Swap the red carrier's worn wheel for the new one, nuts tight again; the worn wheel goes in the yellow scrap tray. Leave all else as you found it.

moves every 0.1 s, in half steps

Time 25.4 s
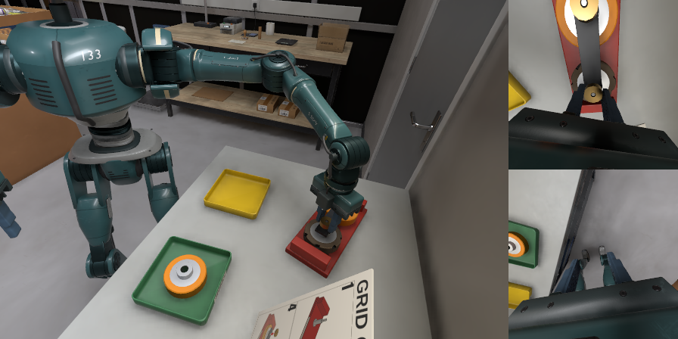C538 R391598324500600500403500475051e319529341 L549628358499600500563500422030e517553423

L502498499501400497500
L502498499500436500500
L502498499500476500500
hold
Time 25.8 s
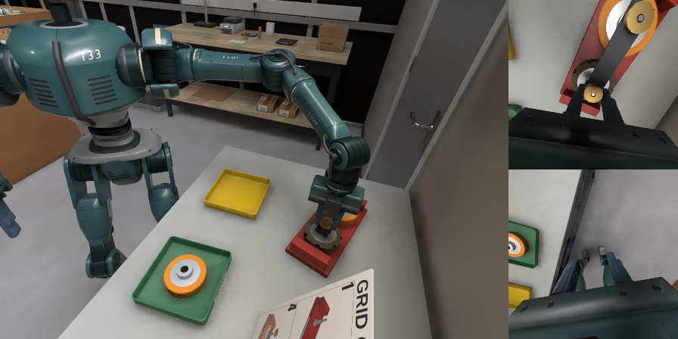C538 R391598324500600500403500475051e319529341 L549628358500600500592501460030e517553423

hold
L502498499500500500510
L502498499500500500508
hold
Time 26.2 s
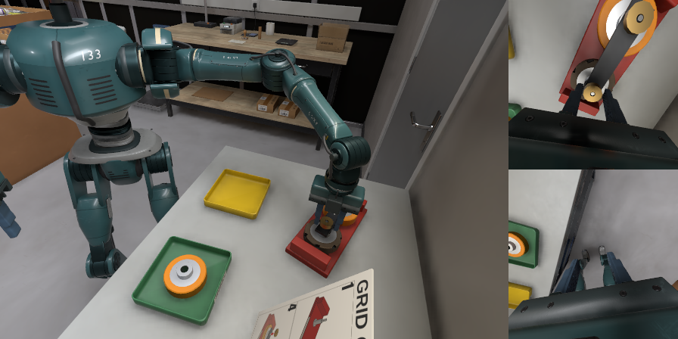C538 R391598324500600500403500475051e319529341 L549627358500600500592500461038e517552423

hold
L499502503500508500500
L499502503500544500500
L500500500500586500500
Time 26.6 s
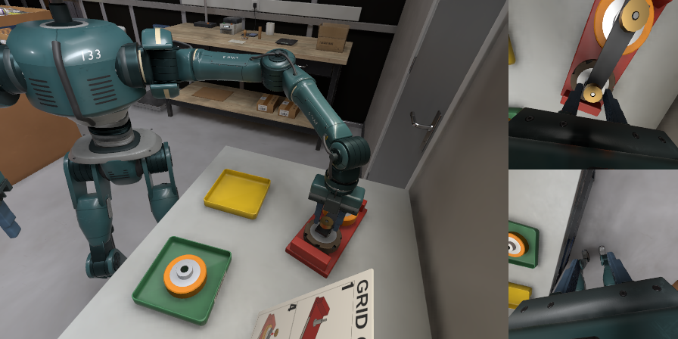C538 R391598324500600500403500475051e319529341 L549628358500600500586500449038e517553423

L500500500500606500500
L500500500501608502500
L500500500501608502500
L500500500500608500500e501496497
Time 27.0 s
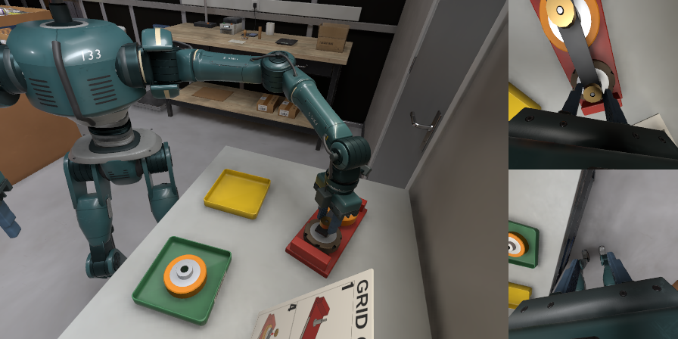C538 R391598324500600500403500475051e319529341 L549627358500600500524500403038e517554423

L500500500500610500500
L500500500501610502500
L500500500501608502500
L500500500500608500500
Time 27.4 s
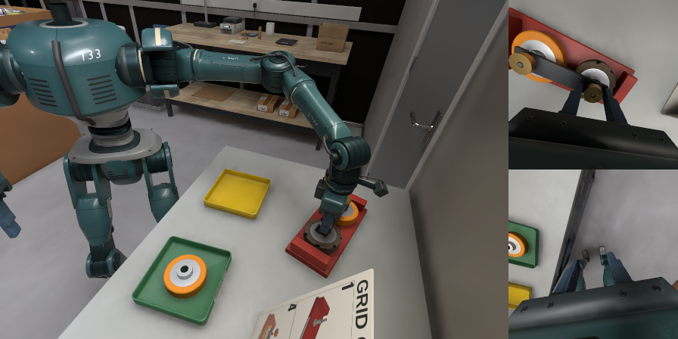C538 R391598324500600500403500475051e319529341 L549628358500600500447500415038e517554423

L500500500500608500500
L500500500501610502500
L500500500501610502500
L500500500500608500500e500496500
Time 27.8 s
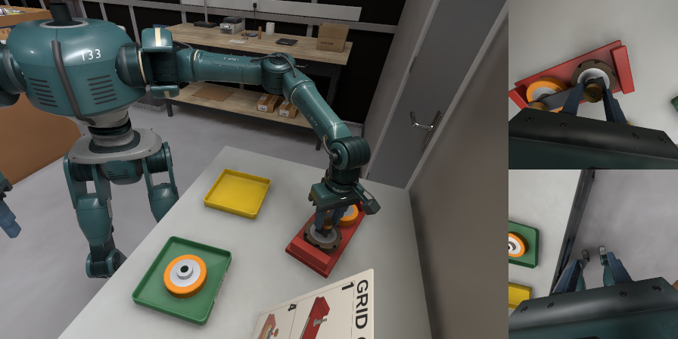C538 R391598324500600500403500475051e319529341 L549628358500600500402500480038e517555424

L500500500500608500500
L499500498499608503500
L500500500501610502500
L501500502501610502500
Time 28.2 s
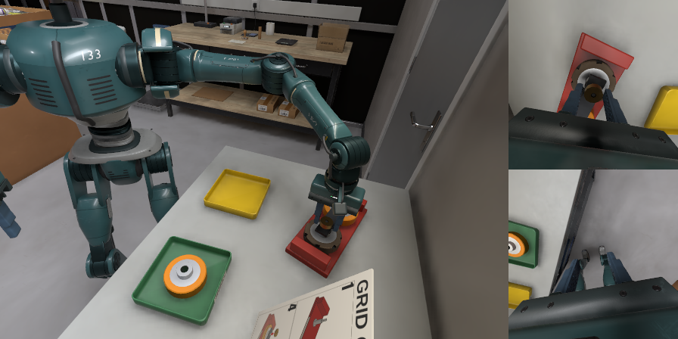C538 R391598324500600500403500475051e319529341 L549628358500600500418500557038e518555424

L500500500501608502500
L500500500500608500500
L500500500500608500500
Re500500500 L500502500501608502500e499496498
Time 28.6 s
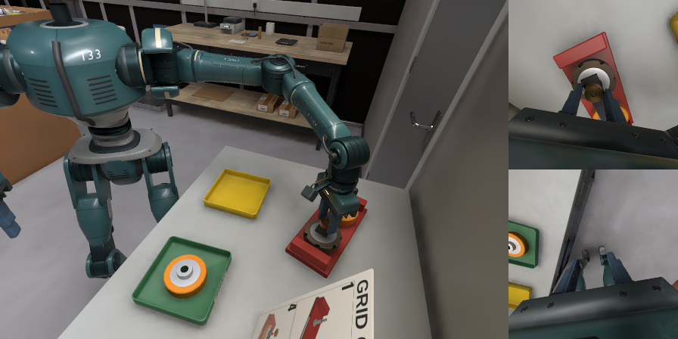C538 R391598324500600500403500475051e319529341 L549627358500600500474500597038e518556424

L500500500501610502500
L500498500501610502500
L500500500501608502500
L500502500500600500500
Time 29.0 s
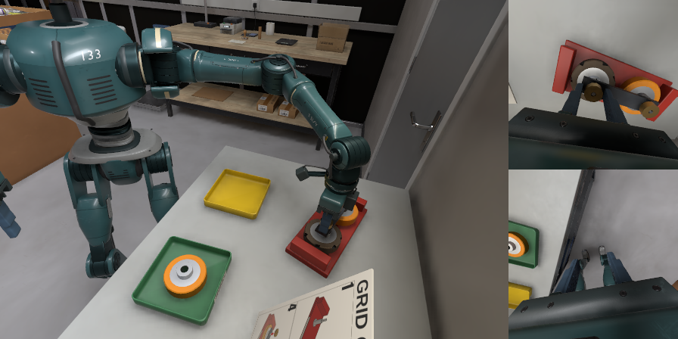C538 R391598324500600500403500475051e319529341 L549627358500600500552500586038e518556424

L500500500500564500500
L500500500500524500500
L500500500
hold
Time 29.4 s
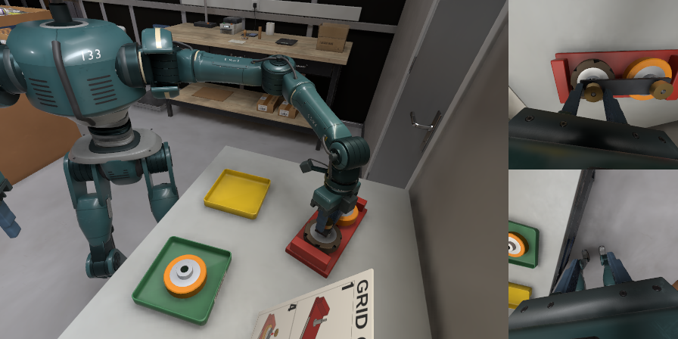C538 R391598324500600500403500475051e319529341 L549628358500600500580500559038e518556424

L500500500500500500462
hold
hold
hold
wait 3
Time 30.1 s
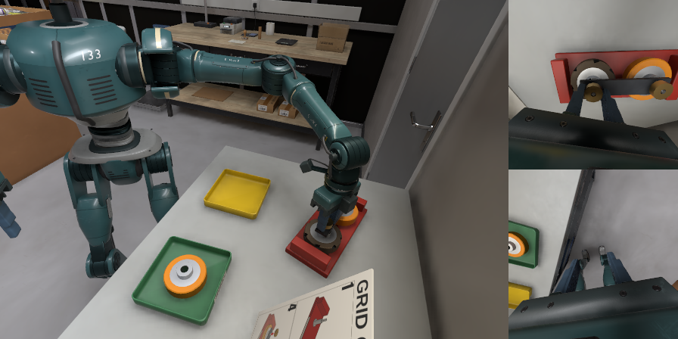C538 R391598324500600500403500475051e319529341 L549628358500600500580500559031e518556424

hold
L500500500500492500500
L500500500500454500500
L500500500500414500500
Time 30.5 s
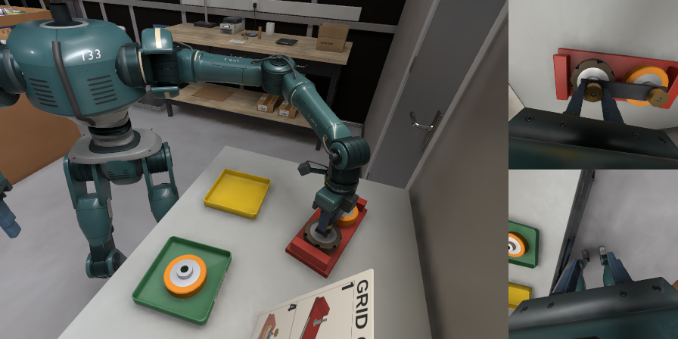C538 R391598324500600500403500475051e319529341 L549628358500600500565500576030e518556424

Re500500500 L500500500500396500500e499492498
L500500500499392498500
L500500500499392498500
L500500500499392498500
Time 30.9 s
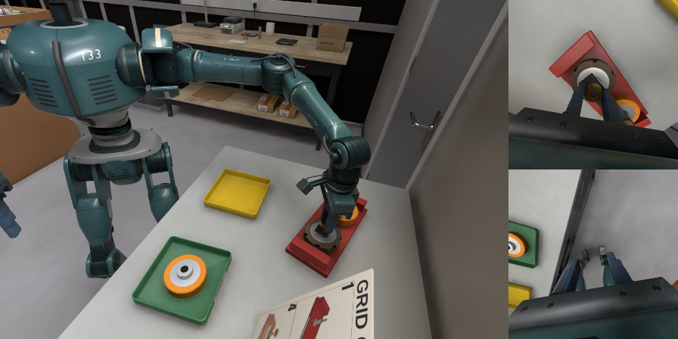C538 R391598324500600500403500475051e319529341 L549628358500600500501500600030e518555424

L499500498499390498500
L499500498499390498500
L499500498499392498500e499492498
L499500498499392498500
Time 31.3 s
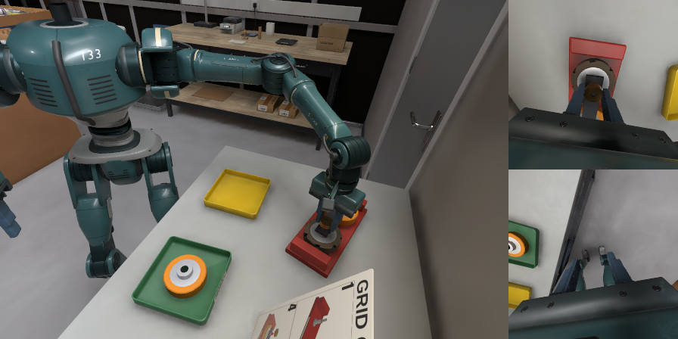C538 R391598324500600500403500475051e319529341 L549628358499600500422500562030e518555424

L501500497501392497500
L501500497501390497500
L501500497499390498500
L501500497499392498500
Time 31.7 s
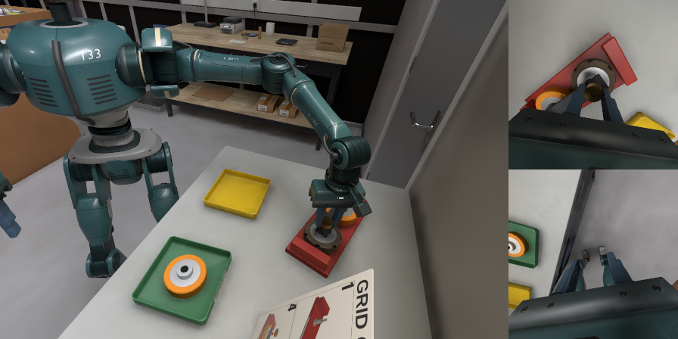C538 R391598324500600500403500475051e319529341 L549627359499600500401499487030e517555424

L501500497498392497500
L501500497500390496500e499492498
L502500496501390497500
L503500498501392497500
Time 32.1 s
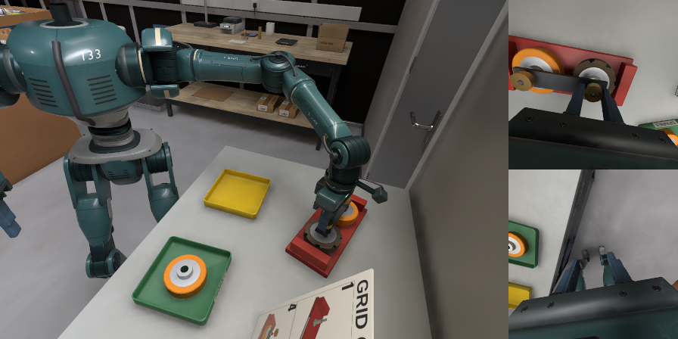C538 R391598324500600500403500475051e319529341 L549627358499600500441499419030e517554424

L503500498501392497500
L503500498501390497500
L503500498501390497500
L503500498501392497500e498490494
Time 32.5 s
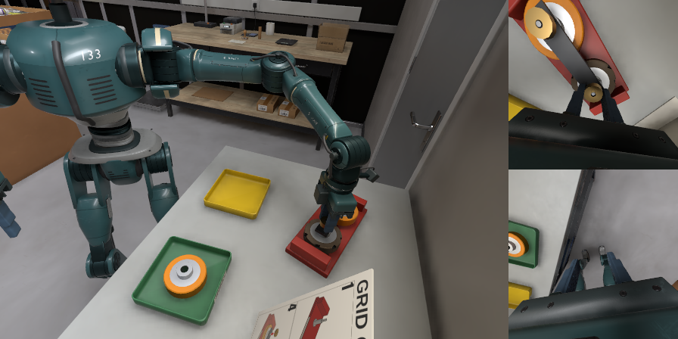C538 R391598324500600500403500475051e319529341 L549627358499600499517500402030e517554424

L503500501501392497500
L503500501501390497500
L503500501501390497500
L503500501501398497500
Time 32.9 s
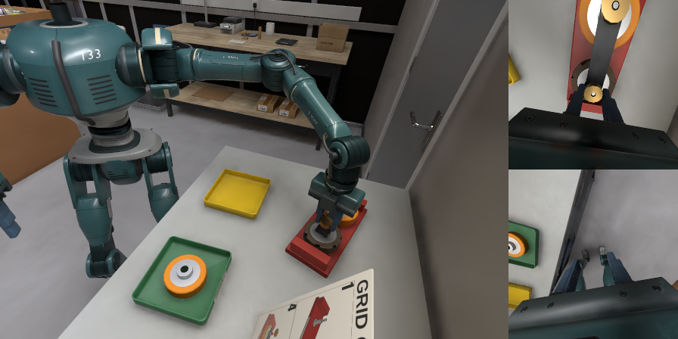C538 R391598324500600500403500475051e319529341 L549627358499600499583500444030e517553424

L503502501502436499500
L503502501502476499500
hold
hold
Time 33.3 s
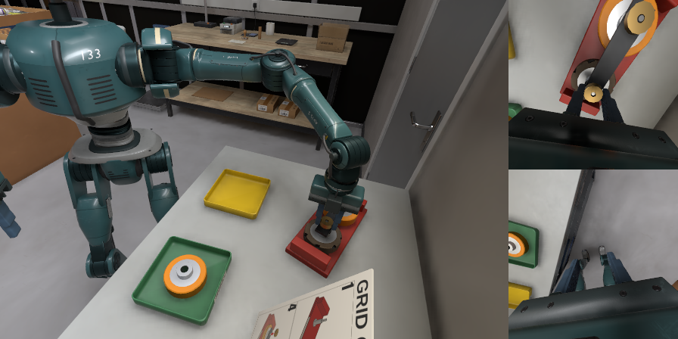C538 R391598324500600500403500475051e319528341 L549627358499600500592500461030e517553423

L503502501502500499510
L503502501502500499508
hold
hold
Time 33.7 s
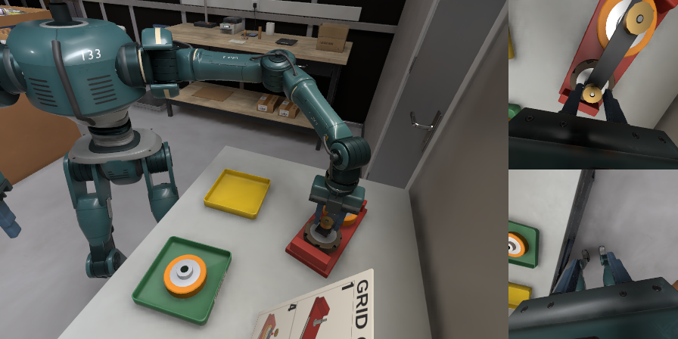C538 R391598324500600500403500475051e319529341 L549628358500600500592500461038e517553423

L498498501500508500500
L500500500500546500500
L500500500500586500500
L500500500501604502500
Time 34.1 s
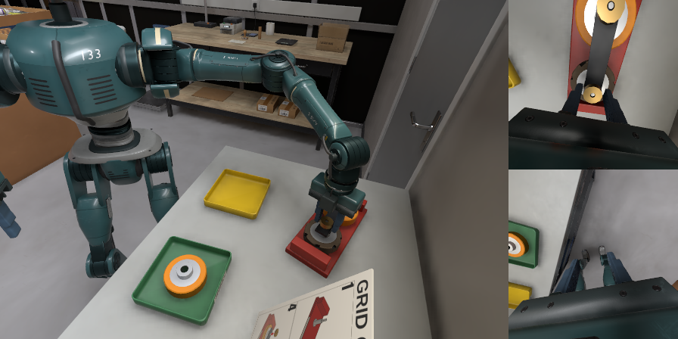C538 R391598324500600500403500475051e319528341 L549628358500600500568500426038e517553423

L500500500501608502500e498498501
L500500500501608502500
L500500500498610501500
L500500500500610500500
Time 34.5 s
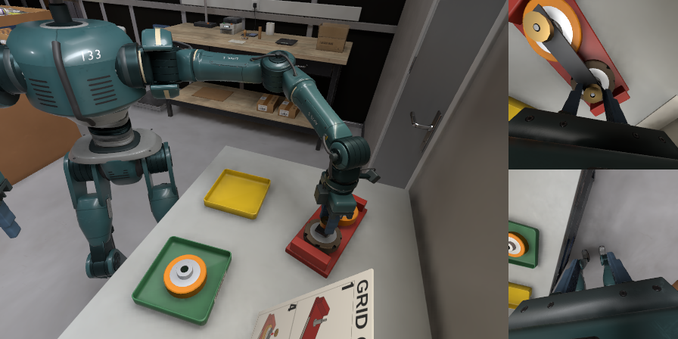C538 R391598324500600500403500475051e319529341 L549628358500600500494500400038e517554423

L500500500500608500500
L499500498501608502500
L500500500501610502500e499498498
L500500500501610502500
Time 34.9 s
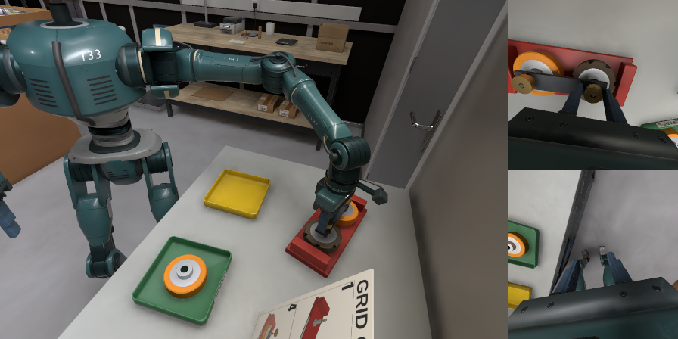C538 R391598324500600500403500475051e319529341 L549628358500600500424500435038e517554424

L500500500500608500500
L500502500500608500500
L500500500501608502500
L500500500501610502500
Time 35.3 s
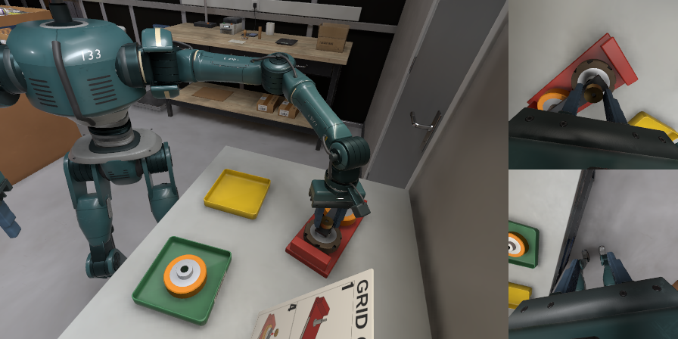C538 R391598324500600500403500475051e319529341 L549628358500600500400500500038e517555424

L500500500501610502500
L500500500500608500500e500496500
L500500500498608501500
L500498500499608503500
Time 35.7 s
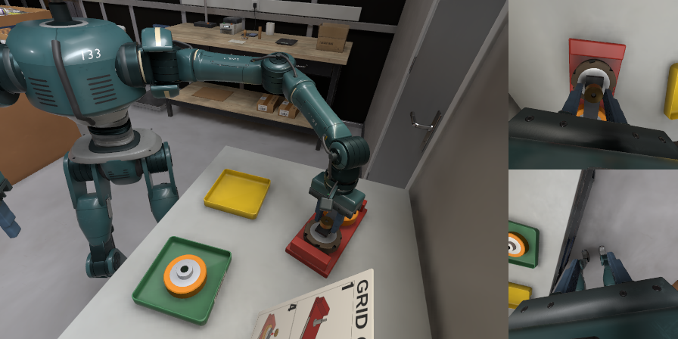C538 R391598324500600500403500475051e319528341 L549628358500600500438500579038e518555424

L500500500501610502500
L500500500500610500500
L500500500500608500500
L500500500501608502500
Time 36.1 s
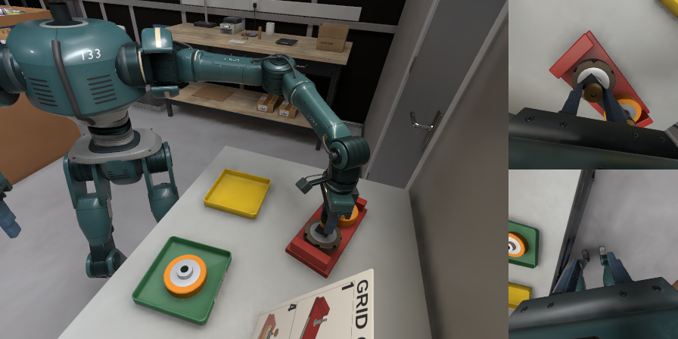C538 R391598324500600500403500475051e319528341 L549627358500600500514500599038e518556425

L500500500501608502500e498498497
L500502500500608500500
L500500500500602500500
L500500500500564500500
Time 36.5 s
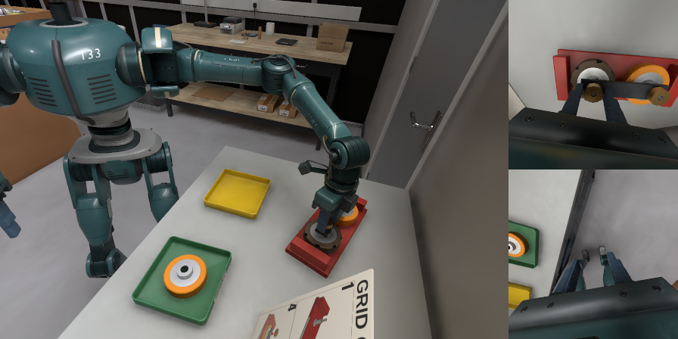C538 R391598324500600500403500475051e319528341 L549627358500600500578500563038e518556424

L500500500500524500500
hold
hold
L500500500502500499462
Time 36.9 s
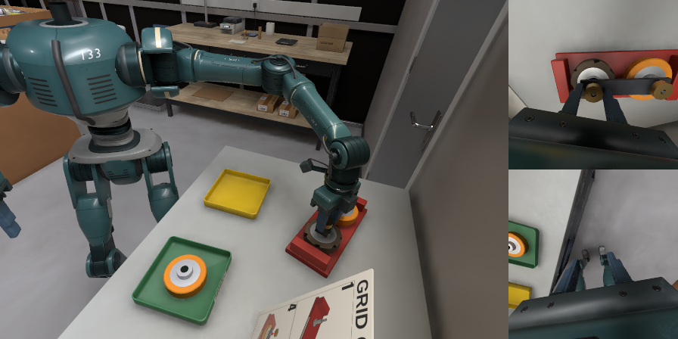C538 R391598324500600500403500475051e319528341 L549628358500600499580500560038e518556424

hold
L500500500
hold
L500500500500492500500
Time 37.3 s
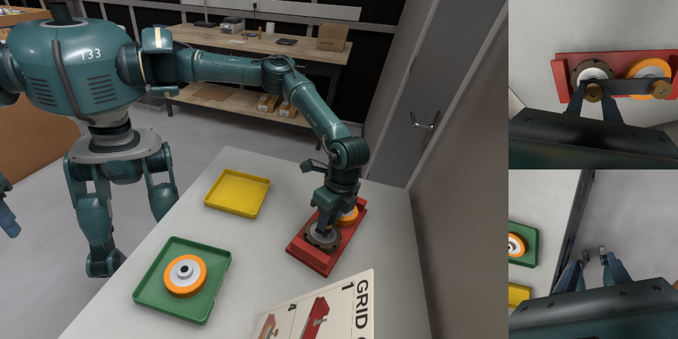C538 R391598324500600500403500475051e319528341 L549628358500600500580500560030e518556424

L500500500500454500500
L500500500500414500500
Re501500502 L500500500499396498500e499494498
L500500500499392498500
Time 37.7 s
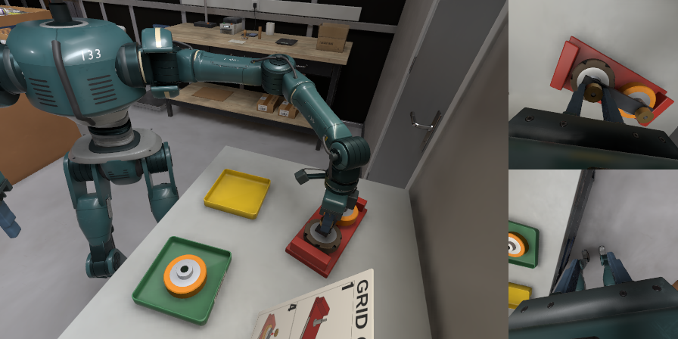C538 R391598324500600500403500475051e319528341 L549628358500600500531500595030e518556424

L500500500499392498500
L500500500499390498500
L500500500499390498500
L499500498499392498500
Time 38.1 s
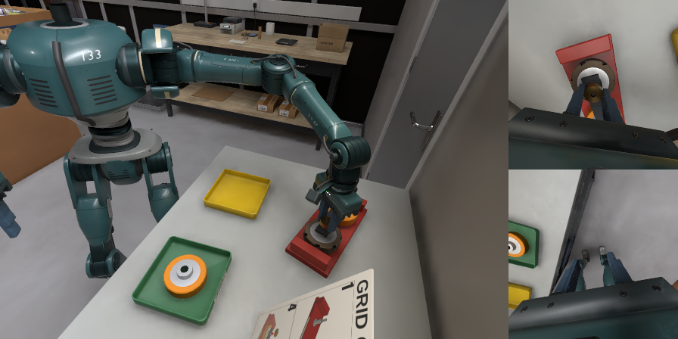C538 R391598324500600500403500475051e319528341 L549628358499600500452499588030e518556424

L499500498499392498500e499492498
L499500498499390498500
L501500497501390497500
L501500497501392497500
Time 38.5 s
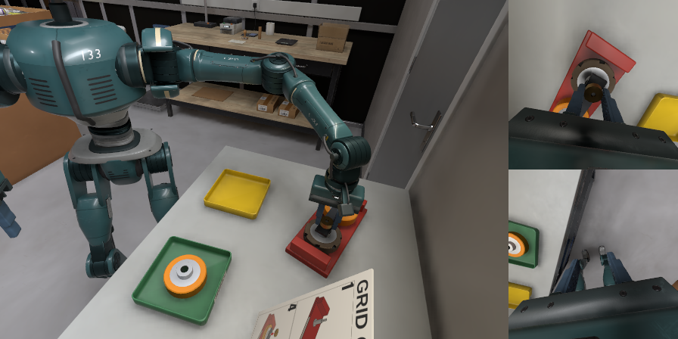C538 R391598324500600500403500475051e319528341 L549627359499600501404499526030e517555424

L501500497498392497500
L501500497498390497500
L501500497500392496500
L501500497501392497500e497494499
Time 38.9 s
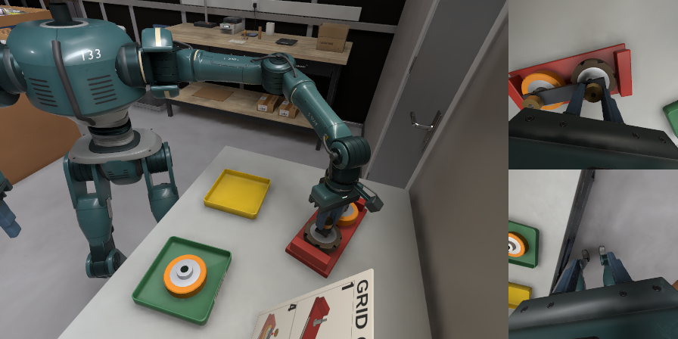C538 R391598324500600500403500475051e319528341 L549627358499600500414499449030e518555424

L502498499501392497500
L502498499501390497500
L503498498501390497500
L503498498500392496500e499492498
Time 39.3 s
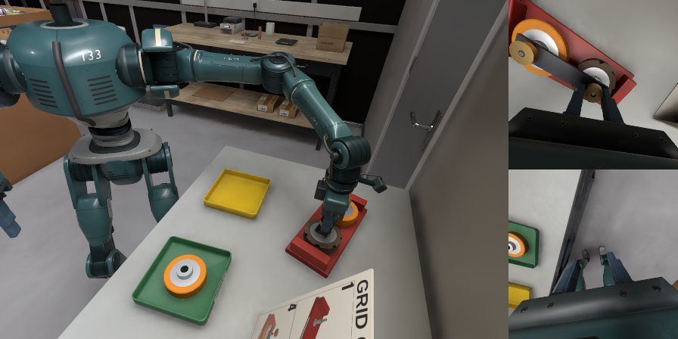C538 R391598324500600500403500475051e319528341 L549627358499600500468499405030e517554424

L503498498501392497500
L502498499501390497500
L502498499501390497500
L503498501501390497500
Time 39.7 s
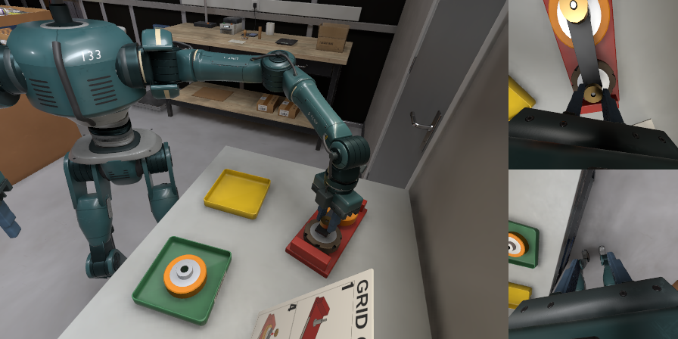C538 R391598324500600500403500475051e319528341 L549627358499600500555500416030e517553424

L503498501501392497500e500494496
L503498501502398499500
L503498501502436499500
L503498501502476499500
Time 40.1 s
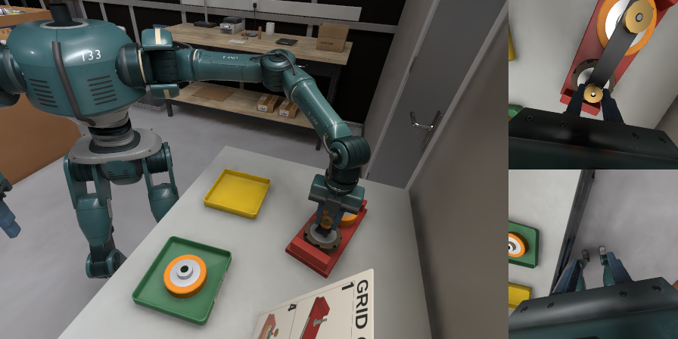C538 R391598324500600500403500475051e319528341 L549627358499600500592501460030e517553423

hold
hold
L503498501500500500510
L503498501500500500508
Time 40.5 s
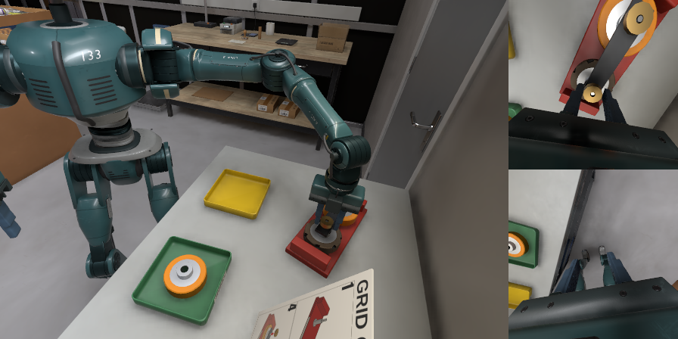C538 R391598324500600500403500475051e319528341 L549627358499600500592500461036e517553423

hold
hold
L498502501502508499500
L498502501500544500500
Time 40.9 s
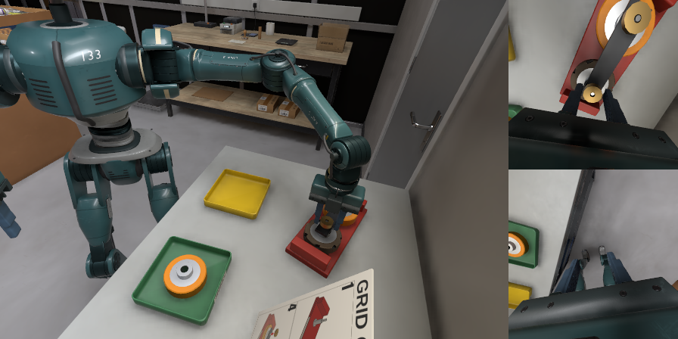C538 R391598324500600500403500475051e319528341 L549627358500600500590500455038e517553423

L500500500500584500500
L500500500500602500500
L500500500501606502500e499498498
L500500500501606502500
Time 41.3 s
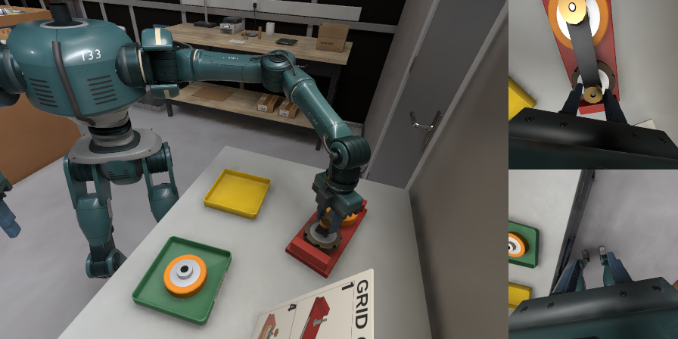C538 R391598324500600500403500475051e319528341 L549627358500600500536500407038e517553423

L500500500500606500500
L500500500500606500500
L500500500501606502500
L500500500501606502500
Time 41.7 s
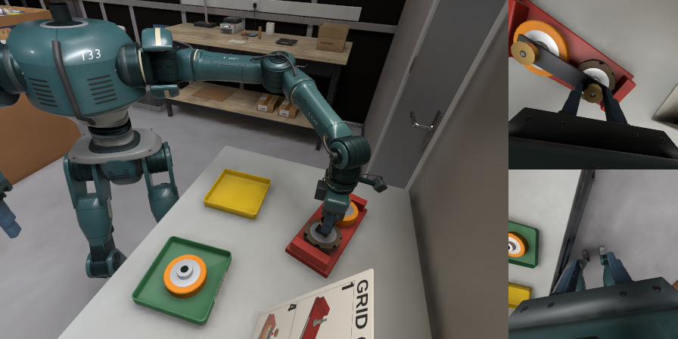C538 R391598324500600500403500475051e319528341 L549627358500600500459500409038e517554424

L500500500500606500500
L500500500500606500500e500496500
L500502500501606502500
L499500498501606502500
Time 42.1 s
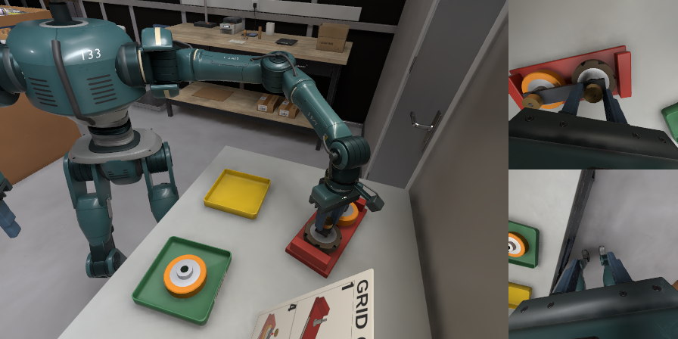C538 R391598324500600500403500475051e319528341 L549627358500600500407500464038e517554423

L500500500501606502500
L501500502499606503500
L501500502499606503500
L500500500500606500500
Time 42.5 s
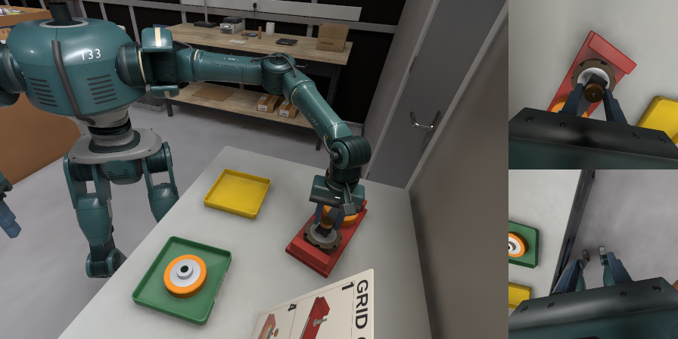C538 R391598324500600500403500475051e319528341 L549627358500600500409500541038e518555424

L499500498500606500500
Re500502500 L500500500501606502500e499496498
L500500500501606502500
L500500500500606500500
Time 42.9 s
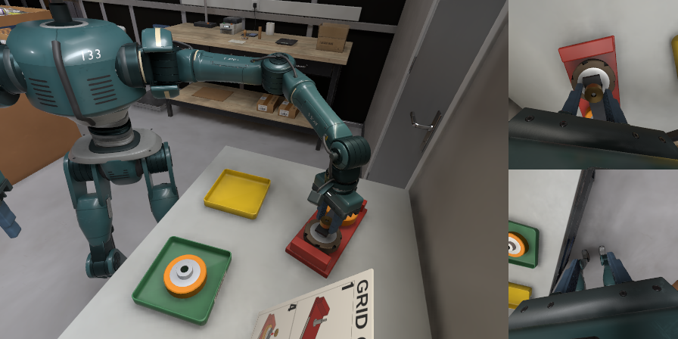C538 R391598324500600500403500475051e319528341 L549627358500600500464500593038e518555424

L500500500500606500500
L500500500501606502500
L500500500501598502500
L500500500501562502500
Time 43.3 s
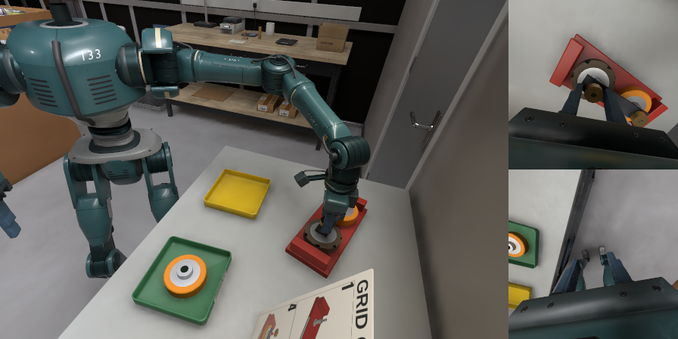C538 R391598324500600500403500475051e319528341 L549627358500600500535500594038e518556424

L500500500500524500500
hold
hold
L500500500500498500462
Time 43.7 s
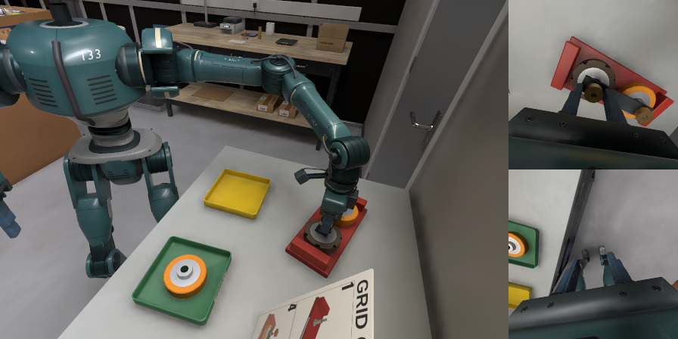C538 R391598324500600500403500475051e319528341 L549627358500600500540500592038e518556424

hold
L500500500500500500500
hold
L500500500500492500500
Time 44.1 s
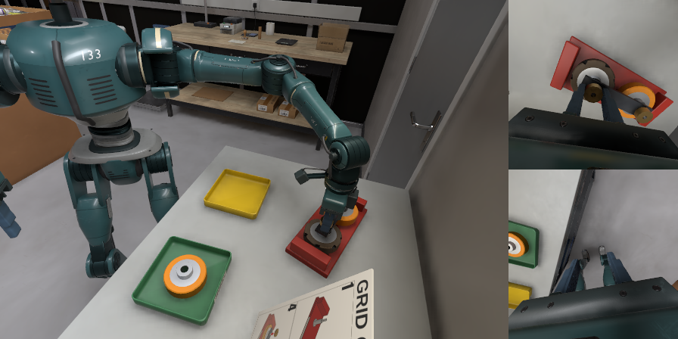C538 R391598324500600500403500475051e319528341 L549627358500600500539500592030e518556424

L500500500500454500500
L500500500500414500500e498494497
L500500500499394498500
L500500500499388498500
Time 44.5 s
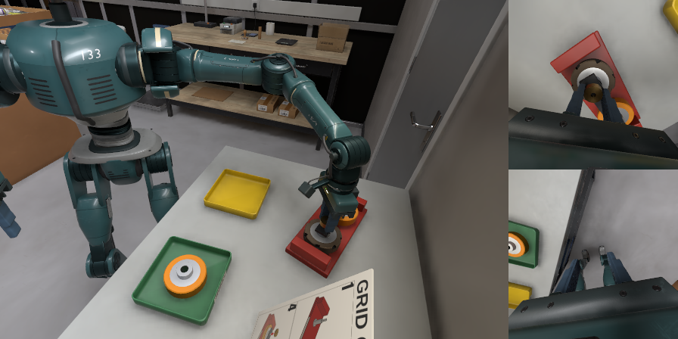C538 R391598324500600500403500475051e319528341 L549627358500600500478500597030e518555424

L500500500499388498500
L500500500499388498500
L500498500499388498500e499492498
L501498497499388498500
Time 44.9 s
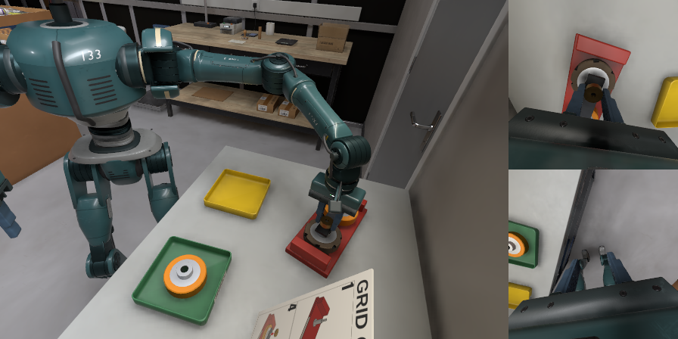C538 R391598324500600500403500475051e319528341 L549627358499600500418499558030e518555424

L501498497501390497500
L501498497501390497500
L502498499500388496500
L502498499500388496500
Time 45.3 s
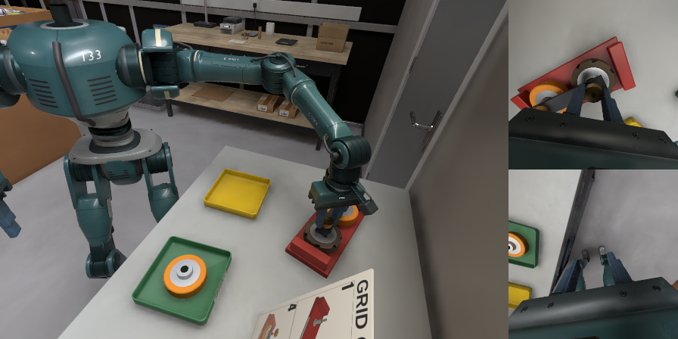C538 R391598324500600500403500475051e319529341 L549627358499600500405499470030e517555424

L502498499500388496500e501494497
L502498499501388497500
L502498499501388497500
L502498499501388497500
